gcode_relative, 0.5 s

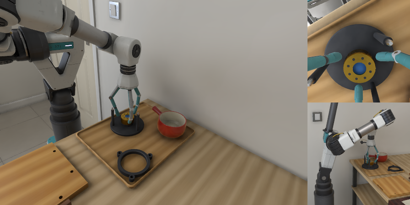R 429 140 60, 0 0 -100, 78 62 0, 68, tips 0 -41 200, 35 20 200, -35 20 200. Camera 955 -234 518, -61 61 -51, 67 74 9

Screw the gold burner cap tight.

G91 G1 X-0.2 Y0.3 Z-5.1 A0.0 B0.0 C0.0 S36.7
M100 (thumb) 0.0 29.3 -5.9
M100 (index) -33.7 -19.3 -9.2
M100 (middle) 33.2 -19.0 -9.0
